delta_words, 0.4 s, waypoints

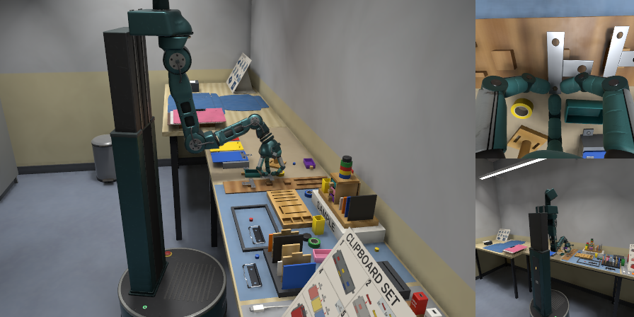R 144 736 1507, 1 100 -8, -92 4 39, 15, tips 0 -16 136, 15 9 136, -12 7 134. Base. Camera 1569, 0 40 92, 100 -1 0

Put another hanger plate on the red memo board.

R left 6 up 21 away 80 tipaway 16 cw 20 tipleft 4 close 14t500502499i497498499m502498499 B500500500
